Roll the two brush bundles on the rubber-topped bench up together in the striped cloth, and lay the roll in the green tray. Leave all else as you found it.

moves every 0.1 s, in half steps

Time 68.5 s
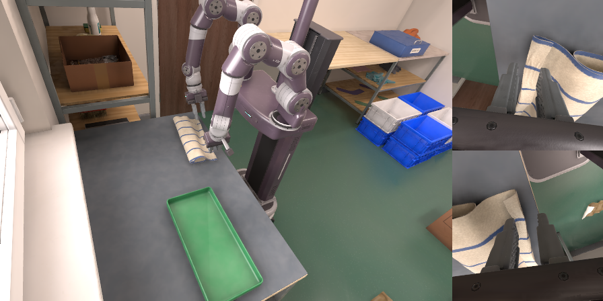C543 R496687503527593474592484536026e496566525 L515688452499593537408514463026e528566435

R527478510 L524480509
R527464510 L525468511498500501540
R514446513 L509462516496500500540
R497434520 L486462520493500499540
R475440537e507452528 L454476528486500499520e500482521
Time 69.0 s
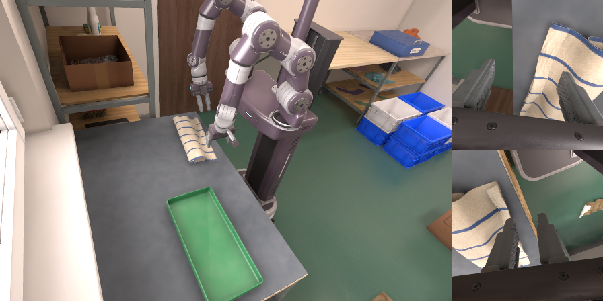C543 R500675507526593474592484536026e504556529 L517680456499594533408512463083e533557441

R457454554 L431492537479502500500
R443476569 L417502545474502499500
R434492579500500500500 L412506548472502500500
R433498580 L413508545473502501500
R440500573 L420506541476500502500
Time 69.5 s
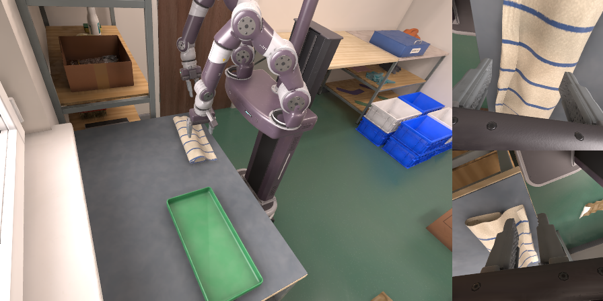C543 R484669525526592472592485536026e499553540 L496681467501599510407505463086e522558459

R456500557 L439504530480500502500
R471498537 L462502519488500502500
R488498519 L483500507494500501500
hold
L502500499
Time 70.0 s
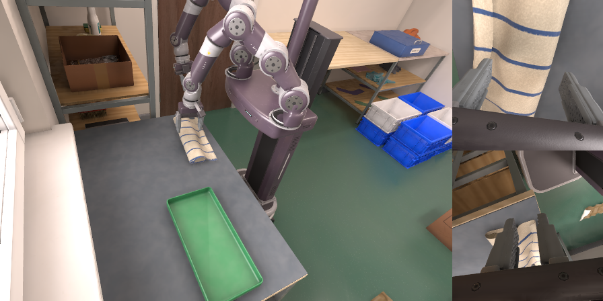C543 R477669534527593473592484536026e495555545 L486681471500600500407500463086e519562466

R502500499501500502500
hold
R502498499
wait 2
L503498498
R502496496
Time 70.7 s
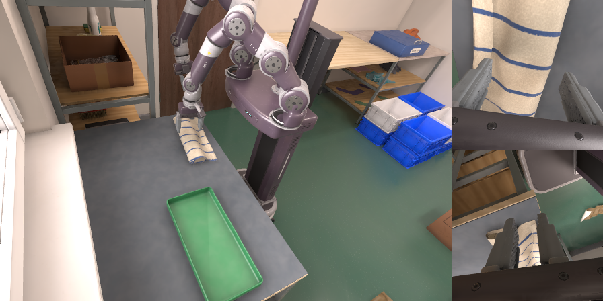C543 R477669534526593473592485536026e495555545 L486682471500600500407500463086e519562466

L503498498
hold
hold
hold
L502508499
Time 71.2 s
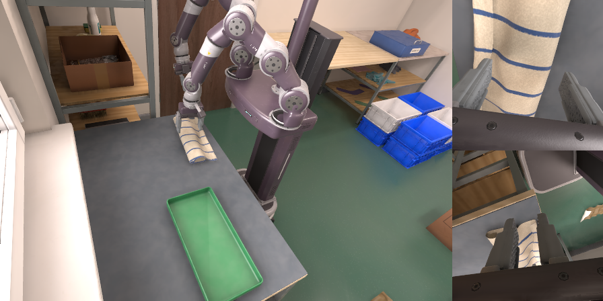C543 R477669534526593473592485536026e495555545 L486682471500600500407500463086e519562465

L502518499
L500530500501500502500
L499538498
L501540497
L502534499
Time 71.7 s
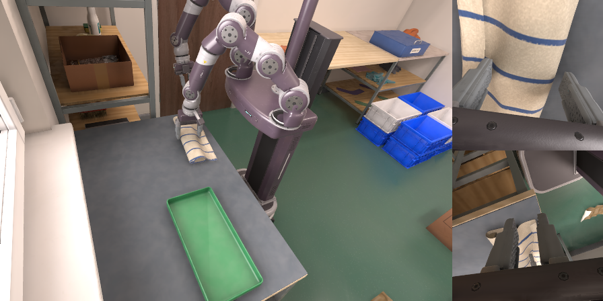C543 R477669534526593473592485536026e495555545 L486691471500600500407500463086e514569466

L502524499
L503514501
L502506499
L502502499
hold
